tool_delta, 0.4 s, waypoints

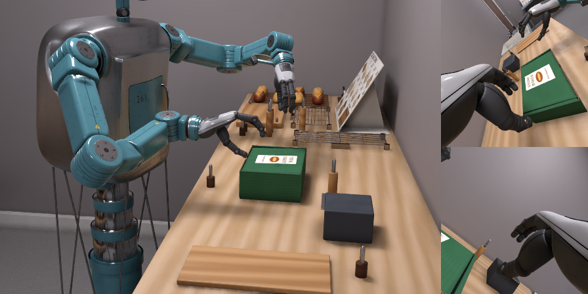R 82 424 1486, 78 61 -13, 61 -79 -11, 60, tips 15 10 125, 22 85 126, 4 84 125. L 193 395 1775, 2 99 -14, -16 14 98, 60, tips 15 -9 124, 21 -84 125, 4 -84 125. Base. Camera 593, 0 28 96, 100 0 0

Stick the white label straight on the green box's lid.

done
